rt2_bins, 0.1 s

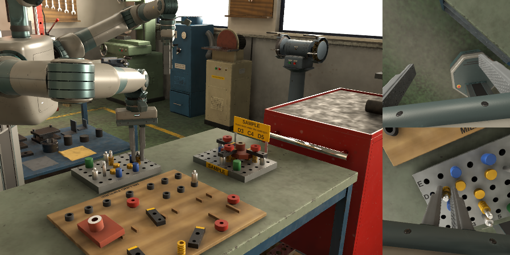R 488 -202 52, 0 0 -100, -97 -25 0, 16. L 556 260 273, 0 0 -100, 0 -100 0, 128. Base. Camera 684 -1390 540, -2 95 -31, 100 2 1

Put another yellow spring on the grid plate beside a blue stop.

0 128 128 128 128 128 128 193 128 128 128 128 128 128 0 128 128 128
